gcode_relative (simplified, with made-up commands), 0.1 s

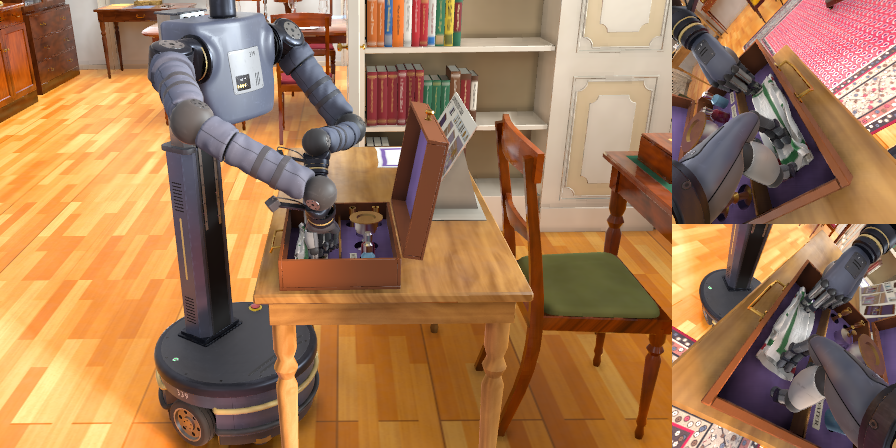R 539 -282 29, 7 -11 -99, -56 82 -13, 30, tips 15 24 124, 24 69 125, 7 69 125, -10 40 66, -22 39 60. L 406 -110 30, -7 11 -99, -56 82 13, 28, tips 15 -25 125, 24 -68 125, 6 -69 125, -10 -40 66, -21 -39 60. Base. Camera 1396 -1453 742, -52 76 -39, 83 56 -2

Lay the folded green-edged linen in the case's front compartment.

T1 G91 G1 X0.0 Y0.0 Z7.6 A0.4 B0.3 C0.0 S36.3
T2 G91 G1 X0.6 Y-0.7 Z7.5 A-0.4 B-0.3 C0.0 S36.8
T2 M100 (index) 0.0 1.2 0.0
